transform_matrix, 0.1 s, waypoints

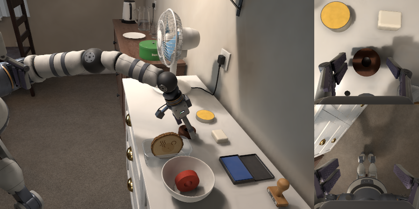R 343 4 1091, 0 0 -100, 0 -100 0, 120. L 622 494 830, 28 33 -90, 77 -63 0, 94. Camera 889 -194 1371, -44 73 -52, 84 54 5
right matrix: 1.000 -0.002 0.000 0.343 -0.002 -1.000 0.001 0.004 0.000 -0.001 -1.000 1.091; gripper: 0.120
left matrix: 0.571 0.773 0.278 0.622 0.696 -0.635 0.335 0.494 0.435 0.002 -0.900 0.830; gripper: 0.094

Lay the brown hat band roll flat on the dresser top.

right matrix: 1.000 -0.002 -0.001 0.343 -0.002 -1.000 0.001 0.004 -0.001 -0.001 -1.000 1.091
left matrix: 0.579 0.768 0.273 0.624 0.690 -0.640 0.339 0.497 0.435 -0.008 -0.900 0.825
